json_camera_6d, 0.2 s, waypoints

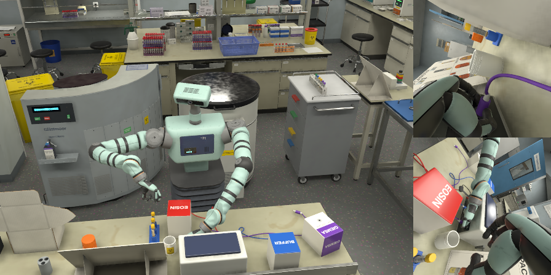R -260 306 1840, -2 98 22, 94 10 -34, 19, tips 14 17 90, 14 62 92, 5 36 62. L -77 536 1847, -14 99 6, 97 12 19, 5, tips 17 -27 90, 15 -52 93, 5 -38 52. Base. Camera 1427, -1 -87 -50
{"right": {"position": [-0.260, 0.306, 1.840], "rotation": [0.349, -0.194, 0.917, 0.937, 0.097, -0.336], "gripper": 0.019, "thumb": [0.014, 0.017, 0.090], "index": [0.014, 0.062, 0.092], "middle": [0.005, 0.036, 0.062]}, "left": {"position": [-0.077, 0.536, 1.847], "rotation": [-0.183, -0.080, 0.980, 0.974, 0.124, 0.192], "gripper": 0.005, "thumb": [0.017, -0.027, 0.090], "index": [0.015, -0.052, 0.093], "middle": [0.005, -0.038, 0.052]}, "base": [0.000, 0.000, 0.000]}

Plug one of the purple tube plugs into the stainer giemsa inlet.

{"right": {"position": [-0.233, 0.321, 1.826], "rotation": [0.436, -0.295, 0.850, 0.900, 0.111, -0.422], "gripper": 0.019, "thumb": [0.014, 0.017, 0.090], "index": [0.014, 0.062, 0.092], "middle": [0.005, 0.036, 0.062]}, "left": {"position": [-0.075, 0.535, 1.846], "rotation": [-0.184, -0.080, 0.980, 0.974, 0.123, 0.193], "gripper": 0.007, "thumb": [0.017, -0.027, 0.090], "index": [0.015, -0.054, 0.093], "middle": [0.005, -0.038, 0.053]}, "base": [0.000, 0.000, 0.000]}
